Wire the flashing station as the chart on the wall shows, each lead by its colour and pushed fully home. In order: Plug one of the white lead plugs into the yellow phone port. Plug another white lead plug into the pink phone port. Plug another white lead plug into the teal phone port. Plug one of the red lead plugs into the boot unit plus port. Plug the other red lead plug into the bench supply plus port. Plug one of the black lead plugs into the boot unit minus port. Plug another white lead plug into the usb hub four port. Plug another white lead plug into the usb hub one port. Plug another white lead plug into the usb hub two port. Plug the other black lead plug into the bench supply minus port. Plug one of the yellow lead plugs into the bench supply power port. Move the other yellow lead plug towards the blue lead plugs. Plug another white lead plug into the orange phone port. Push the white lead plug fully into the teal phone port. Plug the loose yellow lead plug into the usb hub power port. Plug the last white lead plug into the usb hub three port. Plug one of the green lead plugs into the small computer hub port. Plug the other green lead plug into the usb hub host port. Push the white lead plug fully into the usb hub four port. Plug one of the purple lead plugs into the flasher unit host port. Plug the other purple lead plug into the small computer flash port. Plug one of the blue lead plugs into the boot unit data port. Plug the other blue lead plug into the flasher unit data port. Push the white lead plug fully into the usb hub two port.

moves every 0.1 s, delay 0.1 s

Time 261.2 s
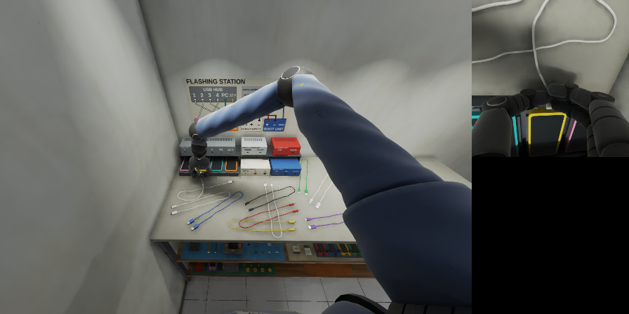C540 R445679417484598514401484496000t500489659i515505658m485513662e548537380

R501499502
hold
hold
hold
R500499501500500503500e507503501
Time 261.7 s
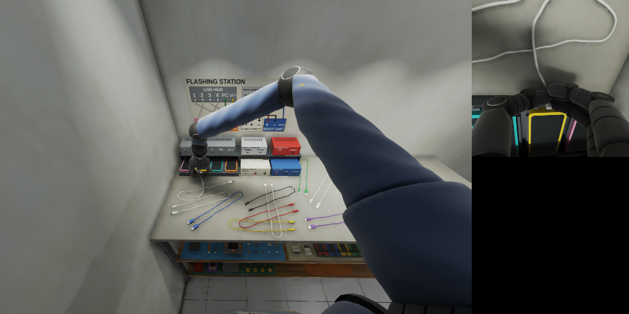C540 R445679417484598514401484495000t500489659i515505658m485513662e548537380

R501499500500500506500e517503501
R501499500500499507500
R501499501500499506500
hold
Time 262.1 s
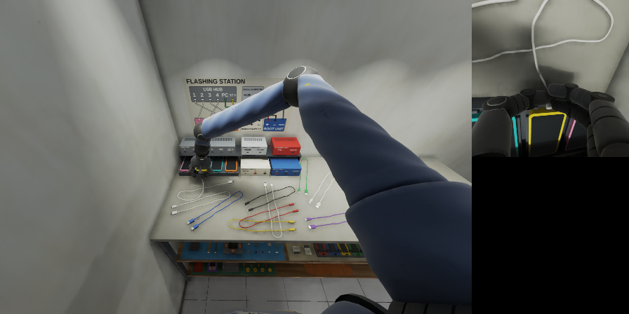C540 R445679417477596514403478495000t500489659i515505658m485513662e553537380

R500499502
hold
hold
hold
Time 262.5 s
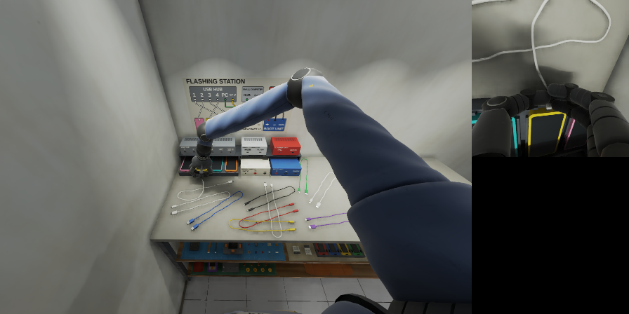C540 R445679417474596514403475494000t500489659i515505658m485513662e556538380

R500498503
R500498505
R500498506
R500498506
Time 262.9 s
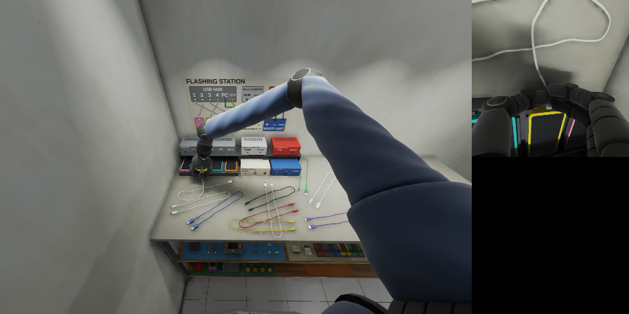C540 R445679418474596514403475494000t500489659i515505658m485513662e556538380

R500498506
R500498506
hold
hold
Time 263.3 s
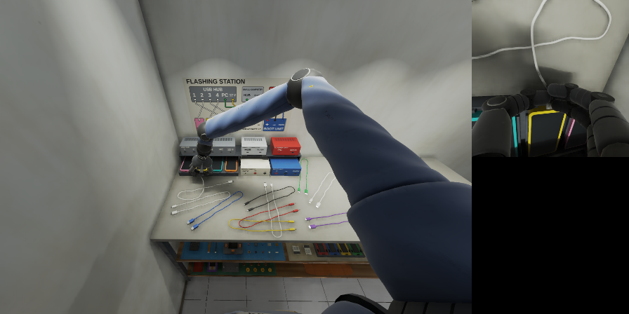C540 R445679419474596514403475494000t500489659i515505658m485513662e556539381

R500498503
R500498501t500509494m500488494
R500498500t500505496i500501500m500493496
Rt500496499i500509501m500501497
Rt500489501i500514502m500507498
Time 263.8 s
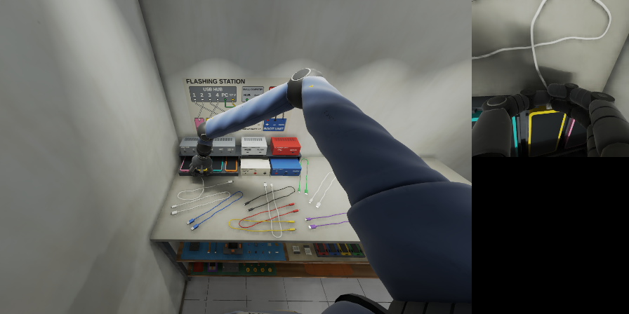C540 R445679418474596514403475494000t500489659i515505658m485513662e556538380

Rt500488502i500513502m500508499
Rt500489502
Rt500496500
Rt500500499
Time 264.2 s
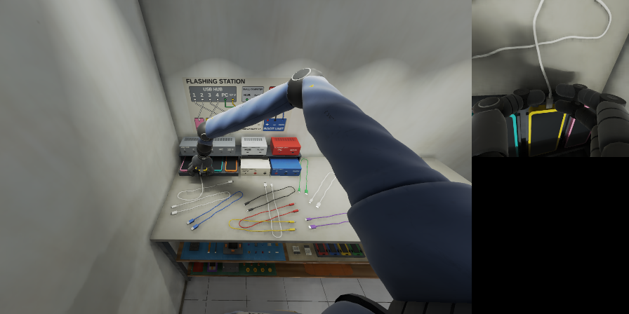C540 R445678419474596514403475494019t500478660i515519660m485519660e556538380

Rt500502499
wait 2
R499488495
R500477490
R500473477500499500500e508483498
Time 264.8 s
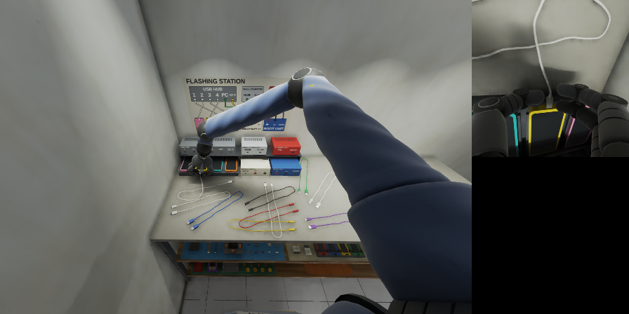C540 R445677418474596514403475494019t500478658i515520660m485520660e557537380

R499476464499496500500e506483498
R493482460499485498500e498485498
R489492461498472497500t500496500i500504500m500504500e487488498
R486498468498464496500t500494500i500507500m500506500e476487497
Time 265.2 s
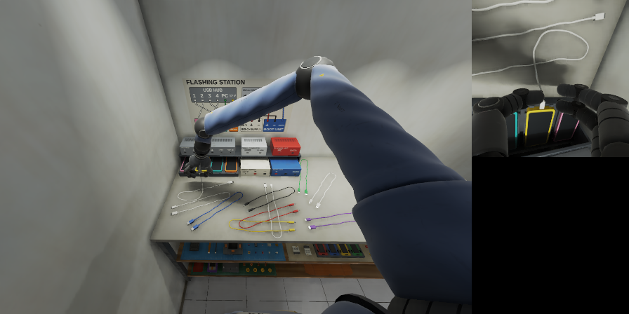C540 R444668405474596511404475485019t500478658i515520660m485520660e559530379

R485500473498462495500i500506500e467486496
R485501475499461495500t500497500e462487495
R484500476499461495500e458488494
R485500476500461495500e455488492
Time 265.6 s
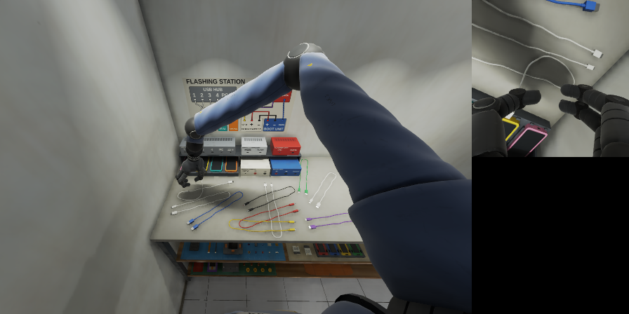C540 R439667392478597496426481436031t500473658i515526660m485526660e547522377

R485500475501461495500e459496493
R485503475502462495500e458500492
R485507475503462496500e454497489
R485510476503463496500e459504491
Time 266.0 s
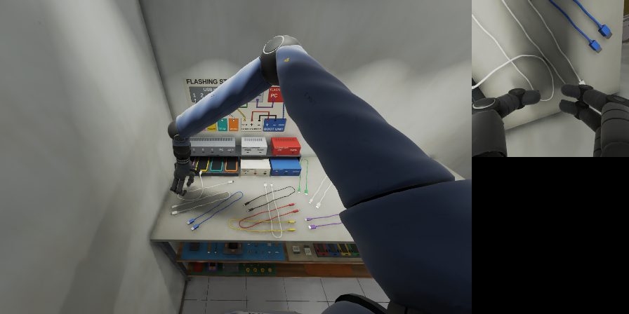C540 R433668381490599488474486405031t500472658i515527660m485526660e529518373

R487513478503466497500e468515495
R489515481503472498500e475518497
R491514484503477498500e480518498
R493511487503483499500e487519500
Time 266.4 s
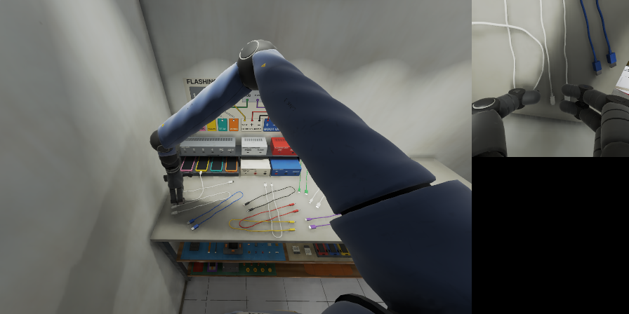C540 R428674373500599490524490403031t500472658i515527660m485526660e515521370

R495507491502488500500e492513500
R498504495501493500500e493507499
R499500498
hold
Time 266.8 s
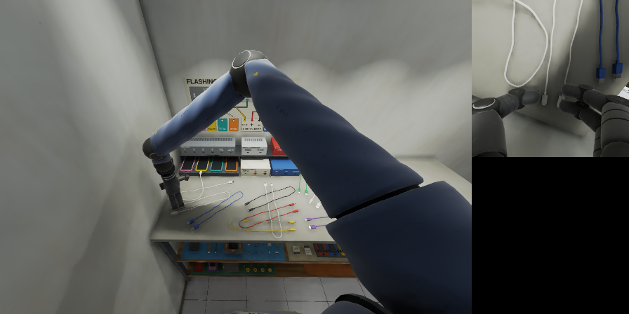C540 R426678369503600493543492410031t500472658i515527660m485526660e511526370

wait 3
R500499499
hold
hold
R500500499t500506500i500496500m500496500
R498501499t500507500i500495500m500495500
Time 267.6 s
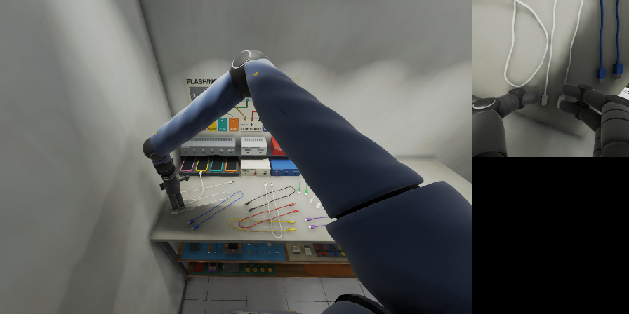C540 R426678369503600493543493410031t500473659i515527660m485526660e511526370

R497502499500501500500i500495500m500495500
R496503499t500499500i500499500m500499500
R496504500t500501499i500497499m500498499
R496503500t500498500i500499500m500499500e497511501
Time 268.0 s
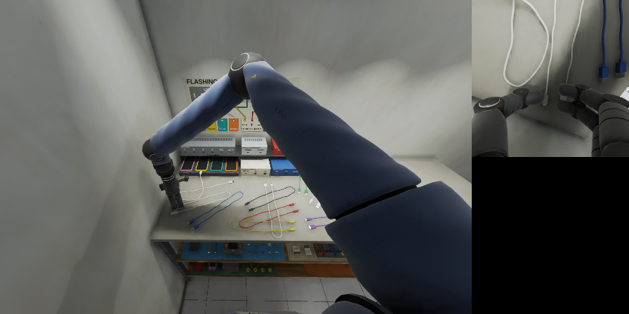C540 R425680369503600493542492409021t500478659i515522660m485522660e510527370

R496503499t500503498i500496498m500496498e500516503
R496504498500501500500t500501500i500499500m500499500e500517503
R496504499t500503499i500498499m500498499e501516503
R497504499t500499501i500501501m500501501
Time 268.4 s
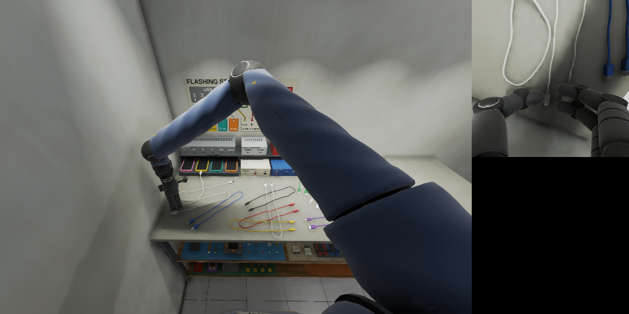C540 R423682369503600493541492409017t500479657i515519659m485519659e510532371

R498504499t500502500i500498500m500498500
R498504499t500499501i500500501m500500501
R498504499
R499504499
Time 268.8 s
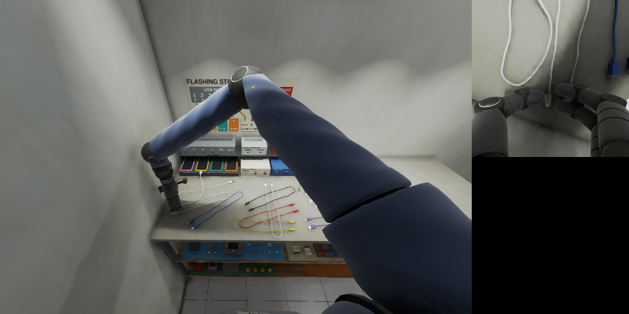C540 R422684369503600493541492409016t500480658i515519660m485519660e510535371

R500504499
R500505499
R500505499
R500503499
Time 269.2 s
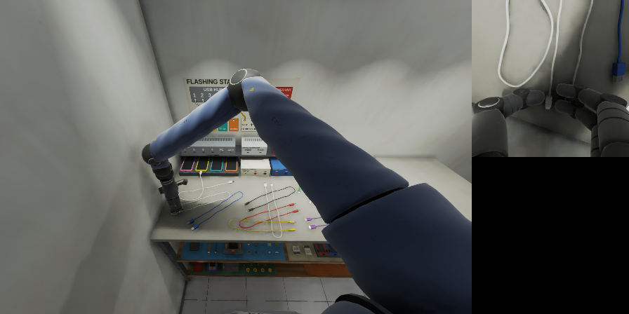C540 R422686369503600493541492409017t500479658i515519660m485519660e509537371

R500501499
hold
R499500499
R499501499
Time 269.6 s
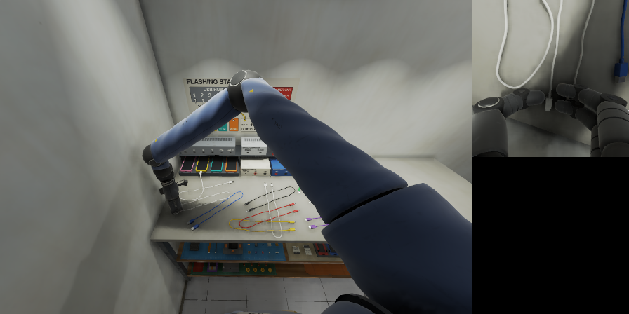C540 R422687369503600493541492409017t500479658i515519660m485519660e509538371

hold
R500499499
Rm500501501
hold
Rm500501501
hold
Rm500502501
hold
R499499499500501499500
R499500499501501499500t500501500m500501500
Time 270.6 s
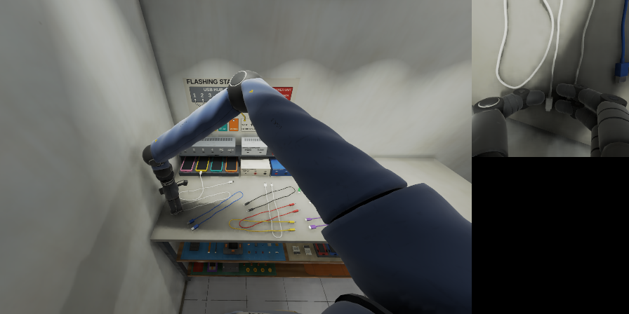C540 R422687369503600493541492409018t500479658i515519660m485520660e509538371

R499500499505500502500t500503499i500498499m500497499
R499500499507500503500t500505498i500496498m500495498
R500500498505500502500t500507497i500494497m500494498
Ri500495498
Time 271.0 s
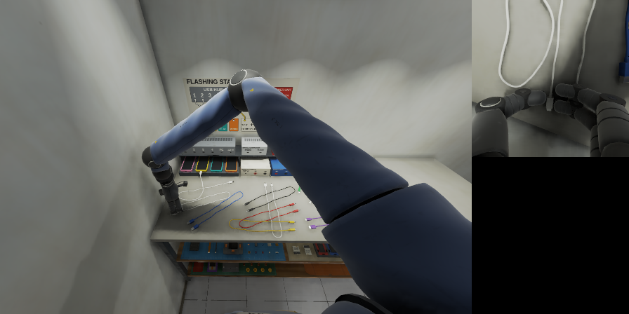C540 R422688369501600499540499408011t500483657i515517659m485516658e509537371

Rt500497502i500502502m500503503
Rt500496503i500498503m500503503
hold
Ri500495500m500502501
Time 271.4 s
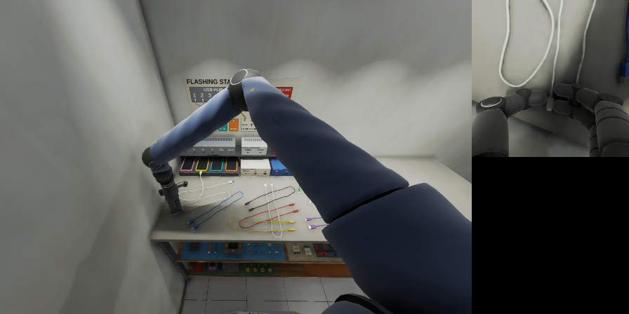C540 R422687369500600499540499408010t500482658i515514660m485515659e509537371

Ri500494500
Ri500495500
Rt500504499i500499499m500499501
Rt500508497i500497497m500496499
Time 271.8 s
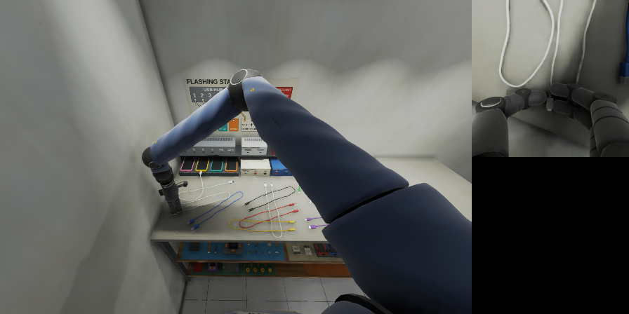C540 R422687369500600499540499408007t500482659i515508660m485515659e509537371

Rt500511495i500495496m500493498
R500500499501500500500i500494497m500493498
Rt500508495
Rt500509495i500494497m500492497
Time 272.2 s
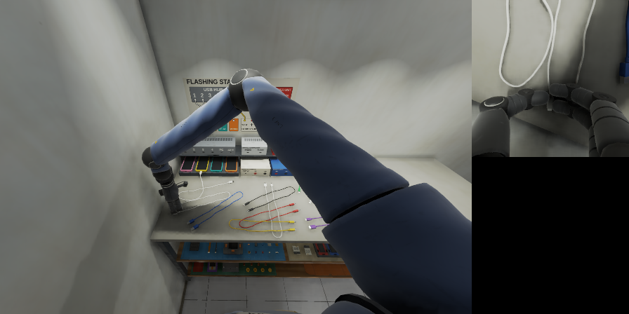C540 R422687369500600500540500408001t500486658i515507659m485514659e510537372

hold
hold
hold
hold
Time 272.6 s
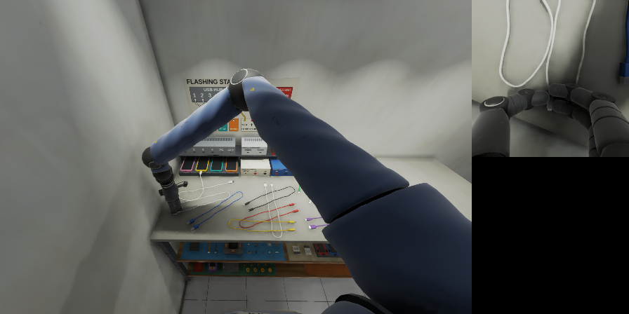C540 R422687369500600500540500408001t500487658i515506658m485514659e510537372

hold
hold
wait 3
R498501502
R497501505
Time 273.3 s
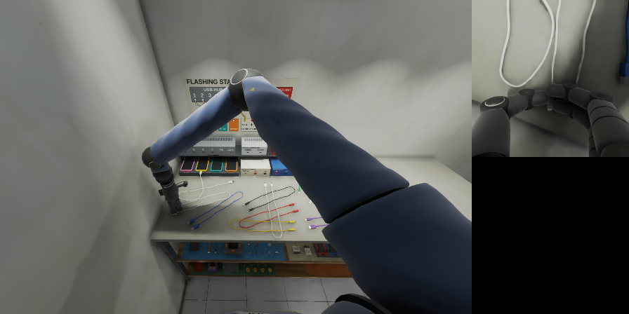C540 R422687369500600500540500408000t500487658i515502656m485515660e510537372

R496501507t500509495i500498500m500490496
R496501507
R497501504
hold
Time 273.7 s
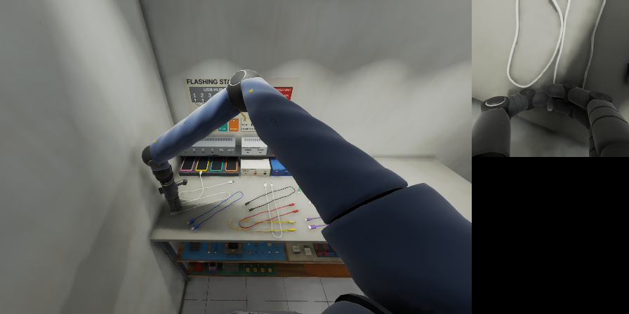C540 R420687372500600500540500409000t500489658i515502657m485516661e509537371

hold
R500499499500500500500
hold
hold
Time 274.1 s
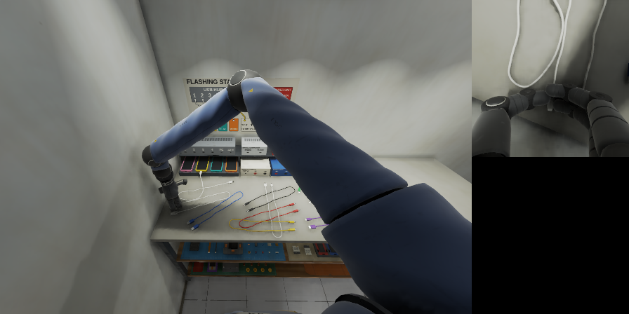C540 R420687373500600500541500409000t500489658i515502657m485516661e509537371

hold
R500499499
hold
hold
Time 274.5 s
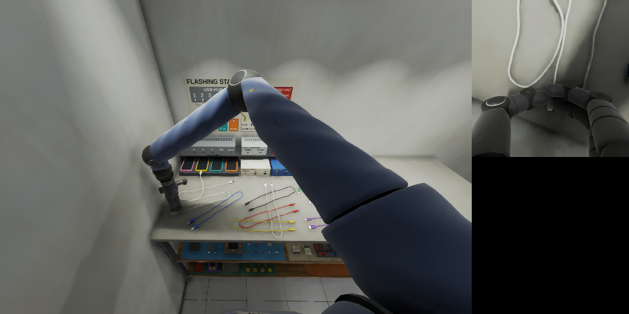C540 R421687372500600500540500409000t500489658i515502657m485516661e509537371

hold
Ri500498499m500489495
Rt500504498i500499500m500494498
Rt500499500i500501500m500500501
Rt500498500i500502500m500502500
Rt500497500i500503500m500504500
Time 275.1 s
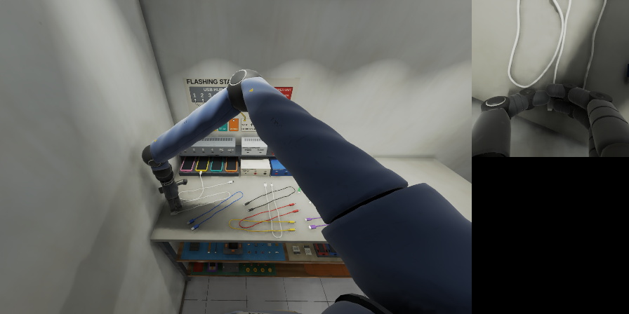C540 R421687372500600500540500409000t500488658i515502657m485515661e509537371

Rt500496500i500504500m500505500
Rt500492500i500514501m500508499
Rt500492500i500516502m500506499
Rm500501499
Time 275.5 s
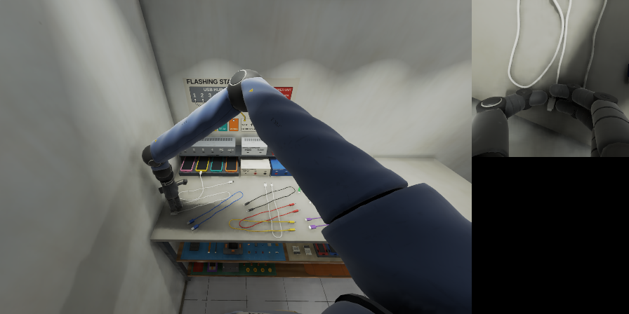C540 R421687372500600500540500409012t500482658i515511657m485522661e509537371

Ri500507502
hold
Ri500502501
Ri500502501
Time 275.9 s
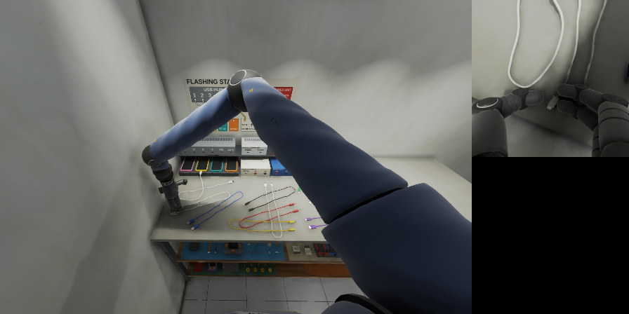C540 R421687372500600500540500409021t500478658i515520659m485522660e509537371

Ri500502501
Ri500502501
hold
Ri500502501
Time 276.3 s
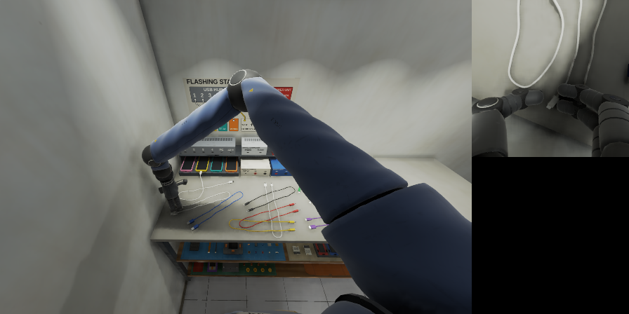C540 R421687372500600500540500409021t500477658i515521660m485522660e509537371

hold
R499498499
R499497499i500502501
R500496499501502500500
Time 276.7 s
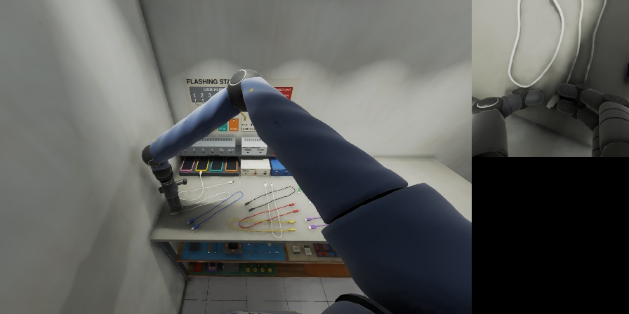C540 R420687372500600500540500409022t500477658i515522660m485522660e509537371

R501495498501506500500i500500501
R501496497500510500500i500499500
R501498496500512500500
R501499496500513500500i500499499
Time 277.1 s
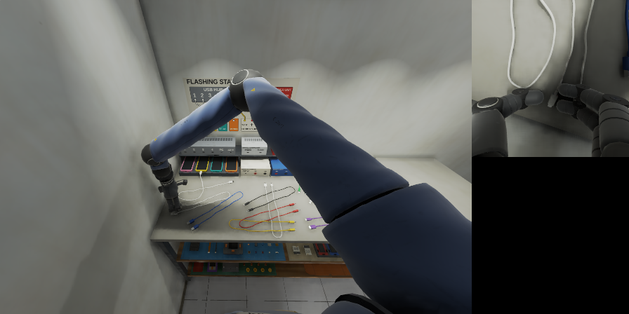C540 R421686372500600500530500405022t500477658i515522661m485522660e510537372

R501499496500514500500
R501499496500514500500i500499499m500499500
R501498495500514500500t500503499i500496499m500497499
R501499496500514500500t500501500i500499500m500499500
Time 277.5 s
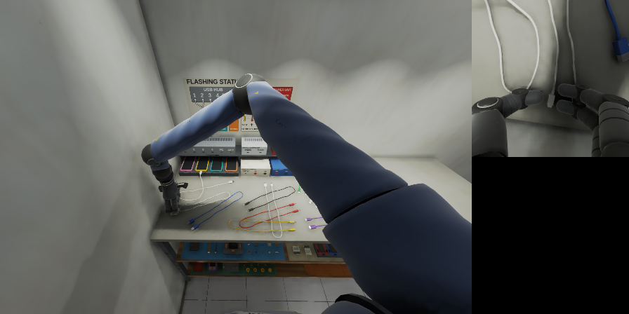C540 R421686370500600500509500400021t500478658i515521660m485521660e513541373

R502500496500513500500t500504499i500497499m500496499
R501501496500511500500t500500501i500499500m500499500e499506500
R500503498500506500500t500503499i500497499m500497499
R499504498500502500500t500499501i500501501m500501501
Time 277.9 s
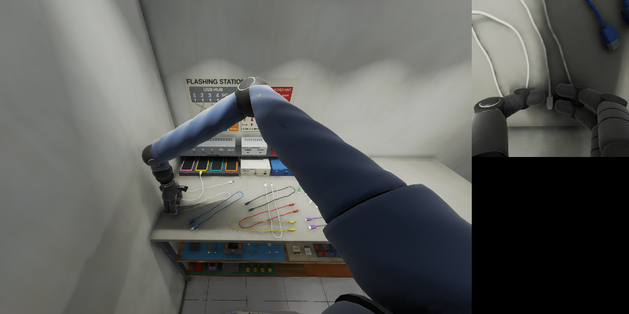C540 R422686369500600500491500400016t500480658i515519659m485519659e514543374

hold
R499501499
R500499499
hold
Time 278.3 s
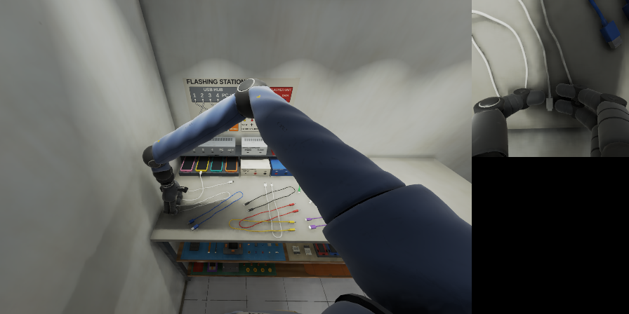C540 R422687369500600500490500400016t500480659i515518659m485519660e514544374

hold
hold
R499499499
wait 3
R499498500501500500500
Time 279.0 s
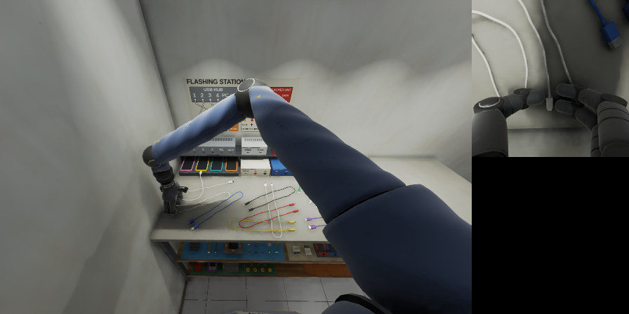C540 R422687369500600500491500400017t500480659i515519660m485519660e514544374

R498498501
R499498503
R501499504
R501500503
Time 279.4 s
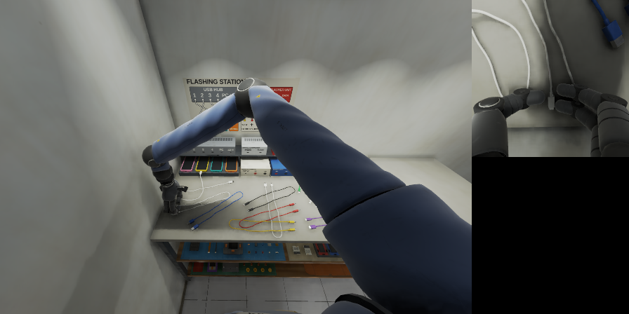C540 R422687370500600501491500400017t500480659i515519660m485519660e514544374

R500501501m500499500
R499501499t500502499i500498499m500498499
Rt500504499i500497499m500497499
R500500499
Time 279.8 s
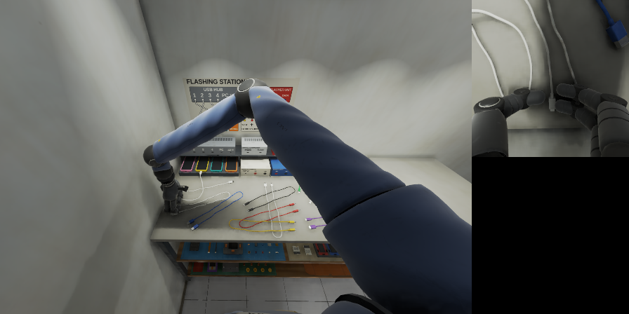C540 R422688371500600500491500400015t500480658i515519660m485518660e514544374

Rt500503499i500497499m500497499
Rt500503499i500497499m500497499
Rt500503499i500497499m500497499
Rt500503499i500497499m500497499
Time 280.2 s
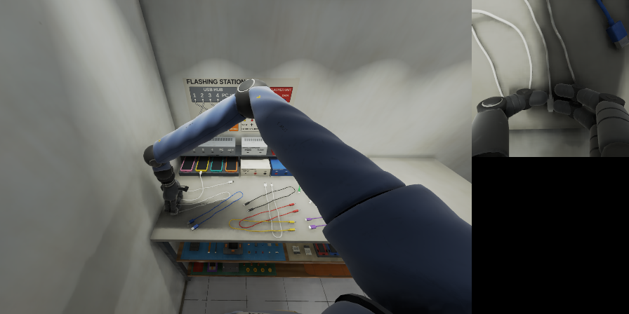C540 R422688371500600500491500400008t500485657i515516659m485515659e514544374

Rt500503499i500497499m500497499
Rt500504499i500497500m500496499
Ri500497500
Rt500504498i500497500m500495499
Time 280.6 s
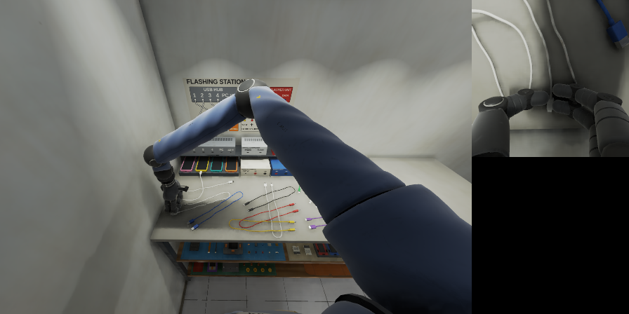C540 R422688371500600501491500400004t500486657i515512658m485514659e514544374

Rt500505497i500497499m500494498
hold
R499498499t500507497i500497499m500492497
R499490498t500508496i500497499
R499479499500501500500t500508496i500497499m500490496
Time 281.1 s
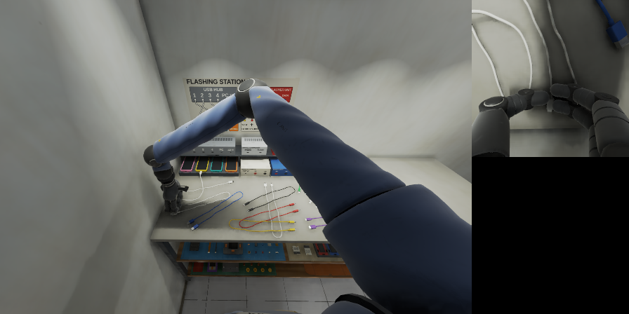C540 R422687371500600500491500400002t500487657i515509657m485514660e514544374

R500467503500507500500t500508496
R501461508500514500500i500498500
R501465513499523500500i500498500e511489502
R502473519499531500500t500507496m500488494e509496502
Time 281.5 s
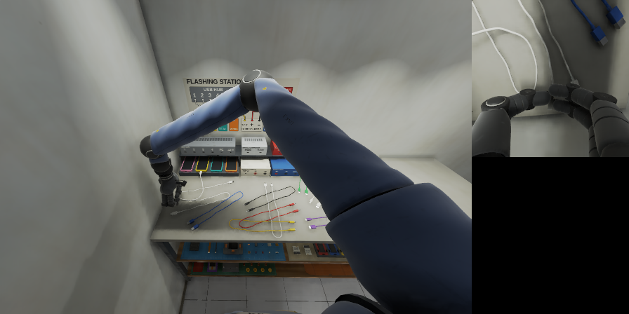C540 R422675373499600501480501402000t500489657i515506657m485516662e518538374

R501483521500535500500e509505503
R501491521500536500500e507511503
R501497521500536500500
R500500520500535501500
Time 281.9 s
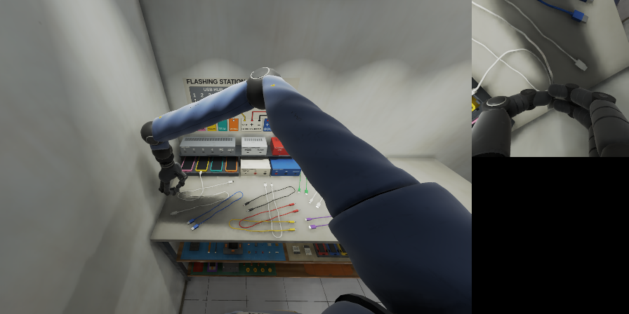C540 R423667382499600500434500425000t500490657i515505657m485516662e523537376

R501503520501535501500
R501505522501535500500
R500508527501532500500e496517500
R497511531501526500500e489508498
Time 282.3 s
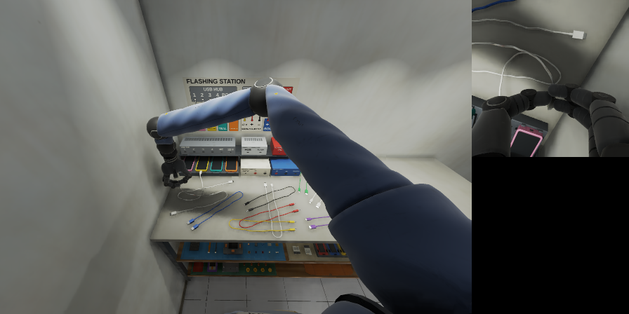C540 R424668392498600501405499469000t500490656i515505657m485516663e525546377

R495513532501517500500e483502496
R493513530501508500500e482505496
R494511522501503500500e486511497
R496506515e490507498
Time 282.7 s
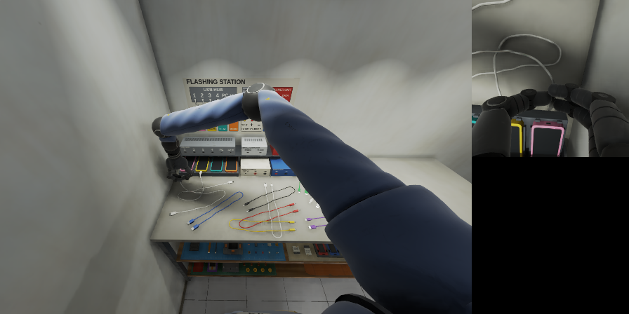C540 R422674406499600501400499497000t500491656i515505657m485516663e519548375

R498502507t500505498
R499499502t500503499i500502501m500490495
Rt500502500i500502502m500491496
hold
